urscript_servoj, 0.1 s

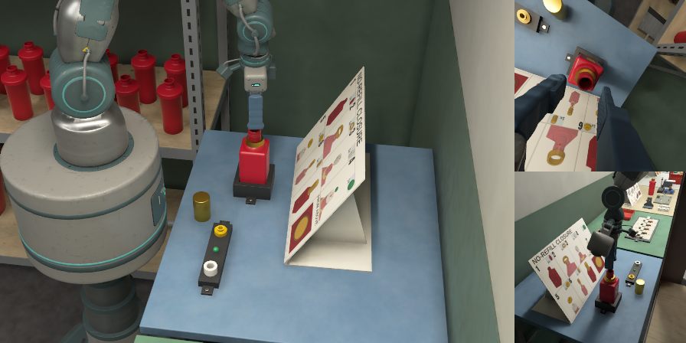R joints -16 14 135 18 29 -2, 382 137 1022, 0 15 -99, -4 99 15, 50. Torso joints 262. Base. Camera 393 -1212 1955, 0 77 -64, 100 0 0
servoj([-0.2753, 0.2519, 2.3568, 0.3064, 0.5123, -0.0299])
rq_move(112)
set_torso([0.262])
set_base([0.000, 0.000, 0.0000])

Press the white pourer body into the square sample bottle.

servoj([-0.2758, 0.2506, 2.3586, 0.3071, 0.5114, -0.0305])
set_base([-0.002, 0.000, 0.0000])
